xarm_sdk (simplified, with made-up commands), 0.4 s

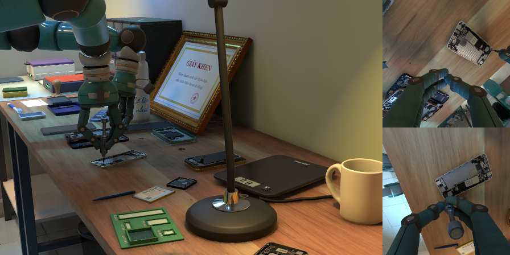R 503 -109 62, 1 -1 -100, 99 -15 1, 3, tips 0 -10 144, 12 8 146, -12 12 145. L 581 20 56, -28 -12 -95, -70 -65 29, 0, tips 0 4 145, 12 -4 146, -12 -5 146. Base. Camera 172 -1256 391, 43 87 -25, 89 -45 -2
right.set_servo_cartesian([502.8, -108.6, 61.6, 179.6, 0.3, 81.6])
right.set_gripper_position(21)
right.move_thumb(0.0, -9.9, 144.4)
right.move_index(11.5, 8.4, 146.1)
right.move_middle(-11.5, 12.1, 145.3)
left.set_servo_cartesian([581.0, 20.1, 56.3, 162.9, 5.7, -48.6])
left.set_gripper_position(0)
left.move_thumb(0.0, 4.3, 144.6)
left.move_index(11.5, -3.9, 146.2)
left.move_middle(-11.5, -5.1, 145.9)
base.move(0.0, 0.0, 0.0)

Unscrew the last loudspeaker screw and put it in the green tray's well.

right.set_servo_cartesian([500.5, -108.8, 58.6, 179.5, 0.2, 107.9])
right.set_gripper_position(0)
right.move_thumb(0.0, 9.6, 133.7)
right.move_index(11.5, -2.5, 141.2)
right.move_middle(-11.5, -8.9, 135.4)
left.set_servo_cartesian([581.3, 20.1, 56.4, 162.9, 5.7, -48.6])
left.move_thumb(0.0, 2.7, 144.0)
left.move_index(11.5, -2.6, 145.5)
left.move_middle(-11.5, -4.1, 145.5)
base.move(0.2, 0.0, 0.0)
